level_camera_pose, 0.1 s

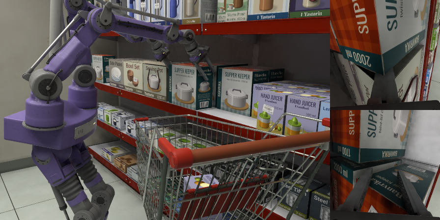R 228 179 1603, 54 78 30, -63 62 -48, 52. L 39 177 1798, 47 79 40, -65 62 -44, 0. Camera 1199, 0 22 97, 100 0 0
R557545651554578530437562452052 L510544700547579540435562456000

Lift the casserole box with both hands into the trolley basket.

R555545652554578530437562452052 L511544698
